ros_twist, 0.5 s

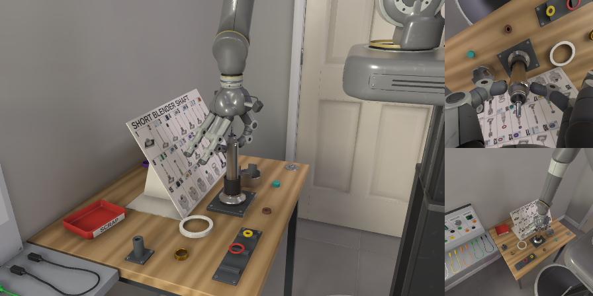R 439 29 955, 0 0 -100, 49 87 0, 38, tips 0 -32 158, 30 123 159, 0 30 160, -30 125 157. Base. Camera 140 885 1326, 33 -86 -38, -94 -35 -1

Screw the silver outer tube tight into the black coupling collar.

twist: {linear: {x: -0.001, y: 0.002, z: 0.000}, angular: {x: 0.00, y: 0.00, z: 0.68}}
gripper: {position: 0.028}
thumb: {thumb_x: 0.000, thumb_y: 0.008, thumb_z: 0.000}
index: {index_x: 0.000, index_y: 0.000, index_z: 0.000}
middle: {middle_x: 0.000, middle_y: -0.013, middle_z: 0.000}
ring: {ring_x: 0.000, ring_y: 0.000, ring_z: 0.000}
cmd_vel: {linear: {x: 0.000, y: 0.000}, angular: {z: 0.000}}
